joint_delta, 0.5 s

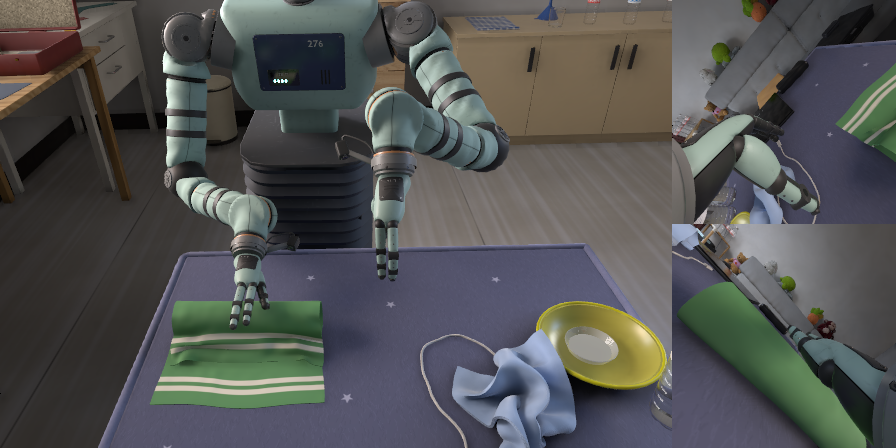R joints 31 12 -34 96 -13 -66 73, 582 -63 693, 47 0 -88, 88 0 47, 25, tips 47 87 62, 22 120 81, 4 129 85. L joints 59 36 -25 102 67 -114 80, 616 161 861, 2 -1 -100, -100 0 -2, 81, tips 13 11 103, 18 -89 104, 3 -90 105. Torso joints 152. Base. Camera 1252 126 1317, -84 -5 -54, -4 100 -3

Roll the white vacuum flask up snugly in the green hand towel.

R430500479556456494510499t501500500i500500501m500500500 L502500500497503497500500t500500500i500500500m500500500 B500500500
